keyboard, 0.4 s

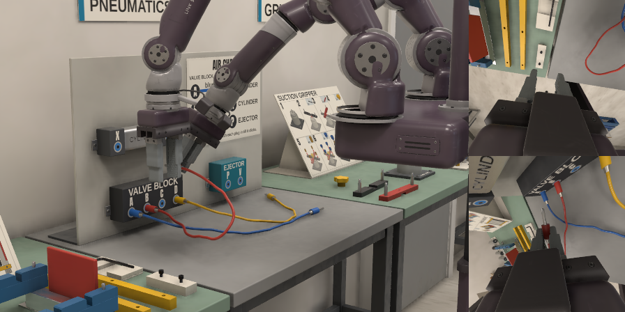R -125 310 1578, -53 83 -17, 66 53 54, 14. L -131 273 1306, 1 100 0, 60 0 80, 39. Base. Camera 488, 0 18 98, 100 0 0

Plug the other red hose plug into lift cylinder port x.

R> a41 r8 s12 k6 q9 j8 x14
